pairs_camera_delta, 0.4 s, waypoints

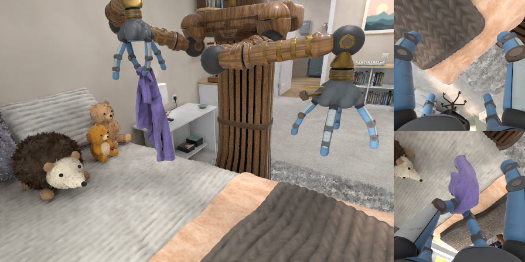R -212 -232 894, 7 92 38, 79 18 -59, 1, tips 0 -8 180, 116 0 177, 0 13 180, -115 0 177. L 425 17 734, 7 92 38, -81 -17 57, 195, tips 0 110 179, 110 0 179, 0 -110 179, -110 0 179. Base. Camera 618, -7 -93 -37

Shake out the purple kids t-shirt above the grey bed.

R: position x=-4 y=-127 z=-49 rotation rx=-0.1 ry=+0.0 rz=+0.0 grip=-1 thumb thumb_x=+0 thumb_y=+33 thumb_z=-25 middle middle_x=+0 middle_y=-45 middle_z=-38 ring ring_x=+0 ring_y=+0 ring_z=+0 | L: position x=+5 y=-1 z=+1 rotation rx=-0.1 ry=-0.1 rz=+0.1 | base forward=-1 left=+0 turn_left=+0.0
